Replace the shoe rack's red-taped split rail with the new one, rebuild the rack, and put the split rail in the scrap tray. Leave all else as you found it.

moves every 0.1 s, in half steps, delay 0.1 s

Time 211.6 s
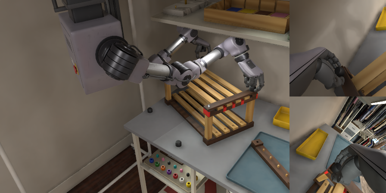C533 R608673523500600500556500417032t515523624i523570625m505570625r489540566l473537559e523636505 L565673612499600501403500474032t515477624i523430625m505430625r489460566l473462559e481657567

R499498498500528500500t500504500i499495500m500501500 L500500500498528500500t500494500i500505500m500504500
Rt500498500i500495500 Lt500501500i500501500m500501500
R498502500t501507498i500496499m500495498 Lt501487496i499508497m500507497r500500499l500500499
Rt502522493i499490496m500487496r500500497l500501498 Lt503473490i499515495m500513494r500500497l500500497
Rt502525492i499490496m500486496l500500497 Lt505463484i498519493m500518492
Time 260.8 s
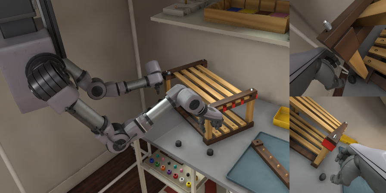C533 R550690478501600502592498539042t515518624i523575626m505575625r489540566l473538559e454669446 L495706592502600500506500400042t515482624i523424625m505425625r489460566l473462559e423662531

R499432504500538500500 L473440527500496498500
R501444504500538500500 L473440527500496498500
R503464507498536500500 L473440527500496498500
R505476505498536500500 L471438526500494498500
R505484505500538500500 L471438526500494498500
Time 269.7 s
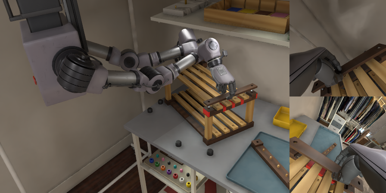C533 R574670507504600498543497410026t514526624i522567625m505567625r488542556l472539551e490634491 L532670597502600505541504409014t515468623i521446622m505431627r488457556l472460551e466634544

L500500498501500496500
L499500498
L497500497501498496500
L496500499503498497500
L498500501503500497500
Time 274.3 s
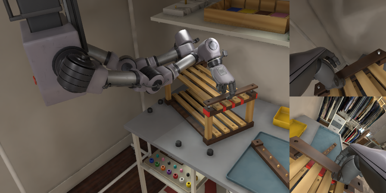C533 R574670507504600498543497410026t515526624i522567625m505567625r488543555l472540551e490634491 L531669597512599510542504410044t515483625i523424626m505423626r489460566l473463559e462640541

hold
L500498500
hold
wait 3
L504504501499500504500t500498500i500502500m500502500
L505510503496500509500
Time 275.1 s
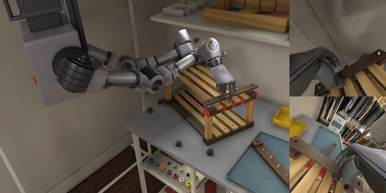C533 R574670507504600498543497410026t515526624i522567625m505567625r488543555l472540551e490634491 L531669597512599510542504410044t515483625i523424626m505423626r489460566l473463559e462640541

L509514506490498514500i500501500
L509518506488498518500
L507520504490498514500
L504520501496500507500
Rt502525491 L500516500
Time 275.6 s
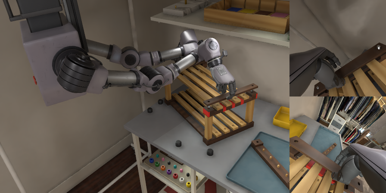C533 R574670507504600498543497410026t515526624i522567625m505567625r488543555l472540551e490634491 L533673598499600503543503410041t515481625i523425626m505425626r489460566l473463559e467631546

L500510500
L500504500498500500500
L500502500
L500500500500500500500
hold
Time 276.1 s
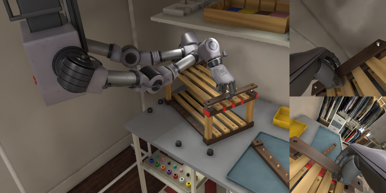C533 R574670507504600498543497410026t514526624i522567625m505567625r488543555l472540551e490634491 L533676598499600502543502410041t515481625i523425626m505425626r489460566l473463559e467630547

L500500500
hold
Lt500498500i500502500m500502500
Lt500494500i499506500m500506500
Lt500491500i499509500m500509500
Lt500489500i499510500m500511500
Lt500500499i499506500m500503500
Lt501491497i500504498m500504497r500500499
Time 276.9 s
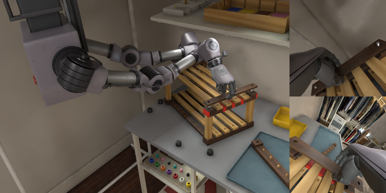C533 R574670507504600498543497410026t514526624i522567625m505567625r488543555l472540551e490634491 L533676598499600502543502410029t515476625i522432626m505432626r489460566l473463559e467630547

Lt502480494i499508497m500508496r500500497l500500498
R500500500 Lt503472491i499511496m500512495
Li499512497r500500497l500500497
Lr500500497
Lt502475492i499513496l500500498
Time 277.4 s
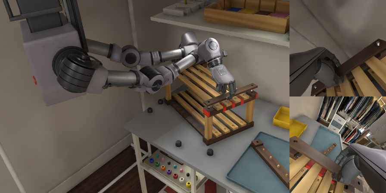C533 R574670507504600498543497410026t514526624i522567625m505567625r488543555l472540551e490634491 L533676598498600502543502410026t515474624i522433625m505433625r489460563l473463557e467630547

L500500500r500500497l500500498
hold
Lr500499497l500499498
hold
Lr500499498l500499498
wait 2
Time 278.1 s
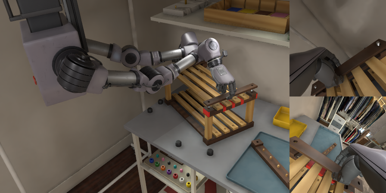C533 R574670507504600498543497410026t514526624i522567625m505567625r488543555l472540551e490634491 L533676598499600502543502410026t515474624i522433625m505433625r488459557l473461553e467630547

L500498500502500499500r500499499l500499499
L498496500503500497500
L499494498503500495500
L500494500505500495500
L500494500505500497500
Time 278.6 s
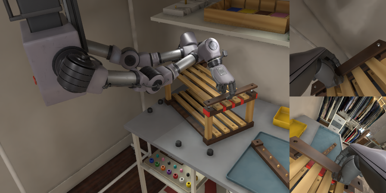C533 R574670507504600498543497410026t514526624i522567625m505567625r488543555l472540551e490634491 L533675598501600504543503410026t515474624i522433625m505433625r488458556l472460552e466632546

L500492498503500497500
L500490498
L500492500
L500492500
L500494500
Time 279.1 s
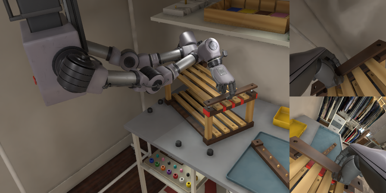C533 R574670507504600498543497410026t514526624i522567625m505567625r488543555l472540551e490634491 L533673598503600506543504410026t515474624i522433625m505433625r488458556l472460552e466634545

hold
hold
hold
L500496500
L500492500
L500488500502500499500
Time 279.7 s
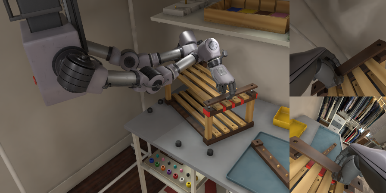C533 R574670507504600498543497410026t514526624i522567625m505567625r488543555l472540551e490634491 L533672598503600506543504410026t515474624i522433625m505433625r488458556l472460552e466634545

L500488500
L500492500500500500500t504475492m500513495r500499499l500499499
hold
hold
hold
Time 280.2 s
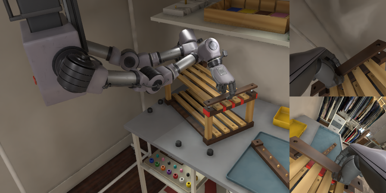C533 R574670507504600498543497410026t514526624i522567625m505567625r488543555l472540551e490634491 L533670598503600507543505410026t516474624i522433625m505433625r488457555l472460551e466634544

R500498500
L500498500
R500496500 L500496500
R502494499500498498500 L500494500500504500500
R506492493502494499500t503524493 L502494500500512500500
R508492485500488500500 L500496500500520500500
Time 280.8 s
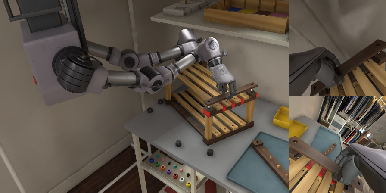C533 R574669507505600499544497410026t514526624i522567625m505567625r488543555l472540551e490634491 L533669598504600507541505409026t516474624i522433625m505433625r488457555l472460551e466634544

R509490478500484500500 L500498500502530500500
R512490474500482500500 L502498500501536502500
R515492473500482500500 L501498502501538502500
R517490473500482498500 L501498502502538500500
R515490473500480498500 L500500502500538500500
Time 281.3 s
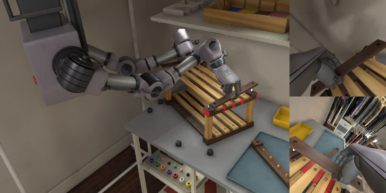C533 R577666501505600500557497418026t514526624i522567625m505567625r488543555l472540551e490639488 L533668598504600506512506401026t516474624i522433625m505433625r488457555l472460551e461641541

R515492473500480498500 L502500500500540502500
R514492477500482498500 L501498502501538502500
R514492477500484500500 L501498502502538500500
R511492480500488500500 L501498502500538500500
R507494487500490500500 L502498500500538500500
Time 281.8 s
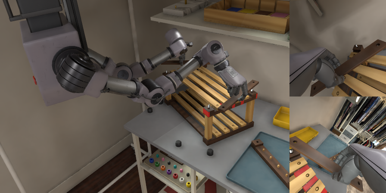C533 R581664494506600501570497428026t514526624i522567625m505567625r488543555l472540551e490644483 L533668598505600505476506403026t516474624i522433625m505433625r488457555l472460551e456648539

Rt504525492m500489496 L501498502500538500500t502475492m500512495
L502498500500536502500
L501498502501536502500
L501498502502536500500
L500498500500528500500
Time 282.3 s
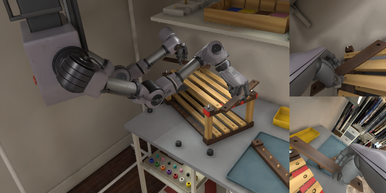C533 R582664493506600501572497431026t515526624i522567625m505567625r488543555l472540551e490645481 L534668599505600504445506417026t515474624i522433625m505433625r488457555l472460551e453652540

L500498500500518500500
L502500500500508500500
hold
L500500500
hold
B499500500
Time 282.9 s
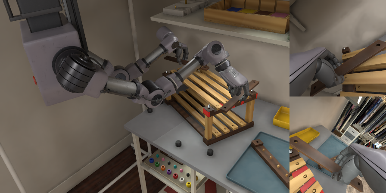C533 R582664493506600501572497431026t515526624i522567625m505567625r488543555l472540551e490645481 L534668599505600503435506424026t515474624i522433625m505433625r488457555l472460551e451653542

B492498500
B480494500
B465489500
B454485500
B446483500
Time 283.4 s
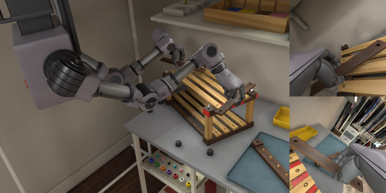C533 R574664486506600501572497431026t515526624i522567625m505567625r488543555l472540551e484645476 L526668592505600503435506424026t515474624i522433625m505433625r488457555l472460551e445653537

B443482501
B445483501
B451484500
B461488500
B473492500
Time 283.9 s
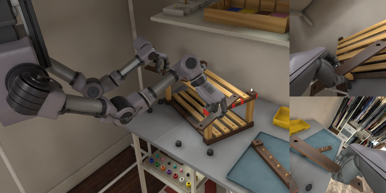C533 R552664466506600501572497431026t515526624i522567625m505567625r488543555l472540551e462645456 L504668572505600503436506424026t515474624i522433625m505433625r488457555l472460551e423654516

B488496500
hold
Rt502525492
hold
hold
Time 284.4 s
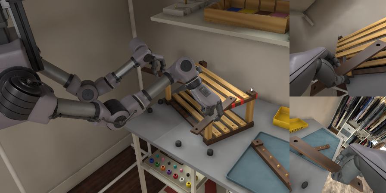C533 R548664462506600501572497431026t515526624i522567625m505567625r488543555l472540551e456645451 L500668568505600503436506424026t515474624i522433625m505433625r488457555l472460551e418654511

hold
R498498501500494500500 L494502501500502500500
R496498501500486500500 L485504503499506498500t501475492
R491498502500478500500 L472508504497512497500
R487496503500470500500 L464510506497516497500
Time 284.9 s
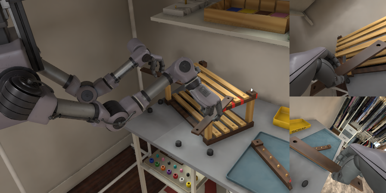C533 R547664463505600502577497436026t514526624i522567625m505567625r488543555l472540551e455646451 L498669569506600502433506426026t515474624i522433625m505433625r488457555l472460551e416655511

R484496506500464500500 L466518504497518497500
R486496507500460500500 L473528502499516498500
R486496505500462500500 L488540497500514500500
R485496503500462500500 L500552492500512500500
R486500505500462500500 L507558489500510500500
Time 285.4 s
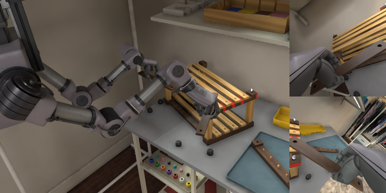C533 R543662464505600503594497465026t514526624i522567625m505567625r488543555l472540551e450652449 L492676569508600500423506436026t514474624i522433625m505433625r488457555l472460551e408662513

R486510509500464500500 L509558490500510500500
R486532515500464500500 L509560490500510500500
R486560523500468500500 L509558490502510500500
R487584530500470500500 L507560489502510500500t504475492
R488598534500470500500 L509560490500510500500
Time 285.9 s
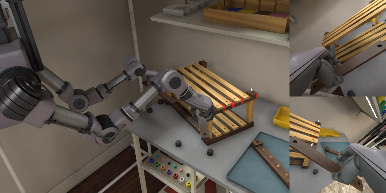C533 R540671468504600504600497497026t514526624i522567625m505567625r488543555l472540551e445658446 L494692566507600500417506444026t514474624i522433625m505433625r488457555l472460551e404665512

R488602534502470500500 L509558490500510500500
R487606536502470500500 L509560488500510500500
R488604534500472500500 L509560488500510498500
R487604536500472500500 L509560490502510499500
R488600534502472499500 L509556490502508500500
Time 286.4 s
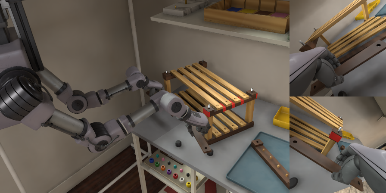C533 R536699478502600504597497524026t514526624i522567625m505567625r488543555l472540551e437664443 L496708563507600500413506452026t515474624i522433625m505433625r488457555l472460551e402666512

R489596530502474499500 L509554490500508500500
R492580525500480500500 L506548493500508500500
R496558518500488500500 L503538497
R500532508502494500500 L502520499
R500514502 L500510498
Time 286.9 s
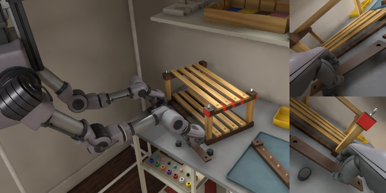C533 R534720484501600505591497541026t514526624i522567625m505567625r488543555l472540551e437664441 L498721561507600500410506457026t515474624i522433625m505433625r488457555l472460551e402666513

L500504500
hold
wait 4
L502498500
R502500500
L502500500
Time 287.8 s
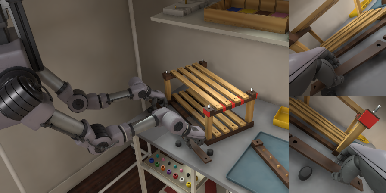C533 R534721484501600506591497541026t514526624i522567625m505567625r488543555l472540551e438664441 L498721561507600500410506457026t515474624i522433625m505433625r488457555l472460551e402666513

hold
Rt504525492
R500500500
R500506502499500498500 L500506502500502500500
R498516501 L500514502498502501500
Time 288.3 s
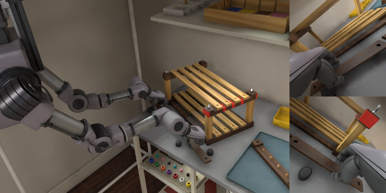C533 R534721484501600506591497541026t515526624i522567625m505567625r488543555l472540551e438664441 L498722561507600500410506457026t515474624i522433625m505433625r488457555l472460551e402666513

R498524501499500498500 L499520504496502501500
R500526500t502519495i499490497m500492498 L501524502496502501500t502481494i499510497m500509497
R500520500t501507498i500496499m500497499 L500520500t501493499i500503499m500503499
R500512500t500499500i500501500m500501500 L500512498500500502500t500501500i500499500m500499500
hold
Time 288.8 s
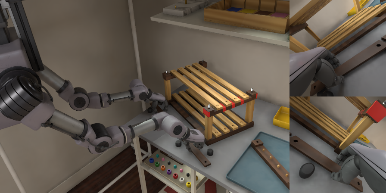C533 R534726484502600504591496541028t515525624i522568626m505568626r488543555l472540551e438664441 L498727561506600497409504458028t515475624i522432625m505432625r488457555l472460551e403665515

Ri500501500m500501500 Lt500501500i500499500
Rt500499500i500501500m500501500 Lm500499500
Rt500498500i500503500m500503500 L498504500t500503500i500497500m500497500
Rt500494500i501506500m500506500r500499503l500499502 Lt500508500i501493500m500493500r500501503l500501502
Rr500498506l500499504 Lt500508500r500503506l501502505
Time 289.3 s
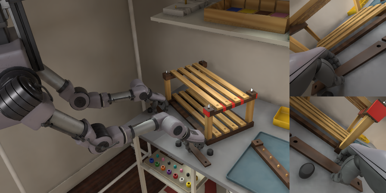C533 R534726484502600505591496541034t515522624i523571626m505571626r488543555l472540551e438664441 L498727562505600497409503458032t515476624i523429625m505429625r488457555l472460551e404664516

Rt500497500r500498508l500499504 Lt500508500i500497500m500497500r500503507l501503506
Rr500498506l500499505 Lt500506500r500502506l500502505
R500498500r500499504l500499504 L499500498r500500505l500501504
R500490500r500500503l500499504 L497492497t499504501
R500480500l500499502 L499480498
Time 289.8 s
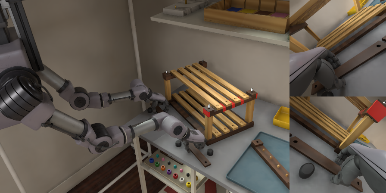C533 R534726484502600505591496541042t515518624i523575626m505575626r489540565l473538558e438664441 L498727561505600497409503458045t515485624i523425625m505425625r489460565l473463558e404664516

R500468500r500500501 L500470500t500498500r500500501
R500466500 L502466500t500496500
R500472500 L500470500
R498480500 L500478500
R500488500 L500488500t500499500
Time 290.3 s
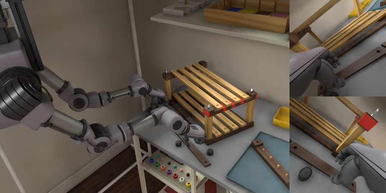C533 R534719484503600505591496541042t515518624i523575626m505575626r489540566l473538559e437664442 L498719561505600497409504458043t515483624i523425625m505425625r489460566l473463559e403665514

hold
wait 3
Lt500502501i500496501m500499500
Lt500511501i501487502m500492501r500501511l500501505
Lt500522500i502480501m500481501r500495535l500500524
Lt500526498i502476498m500474500r498461553l496478545
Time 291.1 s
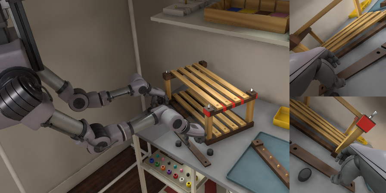C533 R534718484502600505591496541042t515518624i523575626m505575626r489540566l473538559e437664442 L498718561505600497409503458049t515485625i523419627m505422626r489461568l473463560e403665514

Lt500520498i502483497m500478499r495434542l489442540
Lr495442519l487437519
Lm500495499
Li500499500r499490498l497485495
R499498498 Lt500499500i500505501m500501500r500500499l502512504
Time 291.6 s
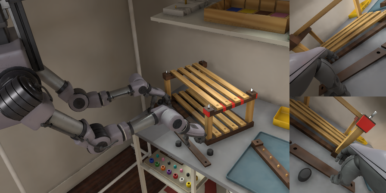C533 R534718484502600505591496541042t515518624i523575626m505575626r489540566l473538559e437664442 L498718561505600497409503458096t515512623i526395624m505394625r484397622l461403605e403665514

R494488490498500500500 L500492500t500496501i499508501m500505500r500505500l501507503
R489476477495498497500 L500480502t500493501i499511501m500508500r501509500l501506503
R483458459493496496500 L500462502t500490501i499510500m500510500r501510500l500502501
R475440441489496495500 L499444504498500500500t500489501i499510500m500511500r501510500l501506502
R472430429489494495500 L501436502t500489500i499510500m500511500r501510500l502509501
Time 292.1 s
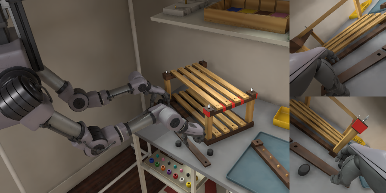C533 R532712479504600501590496543042t515518624i523575626m505575626r489540566l473538559e433667440 L498714562505600497409504458085t515505624i525407626m505402625r485404622l463409608e403665514

R467426424486494497500 L501432504t500489500i499511500m500511500r501511500l502510500
R467424424486494497500 L501434504t500489500i499511500m500511500r501511500l502510500
R468426429487494495500 L499436504498500500500t500489500i499511500m500511500r501511500l501505500
R468424427487494495500 L501434504t500490500i500505500m500511500r501510500l501505500
R469426425486494497500 L501434504t500490500i500505500m500505500r500505500l501504500
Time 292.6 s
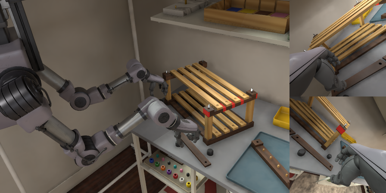C533 R524693460510599491588496548042t515518624i523575626m505575626r489540566l473538559e425672433 L498696563506600496409504458051t515488625i523424626m505420625r486421622l466423609e405664514

R469424425486494497500 L501432504t500497500m500505500r500504500
R467424424486494497500 L501432504t500497500
R470430429488494497500 L501438504498500500500t500496499i500503499
R472434436488494497500 L499444504t500499500i500500499
R481452452490496498500 L500458502t500499500i500499500
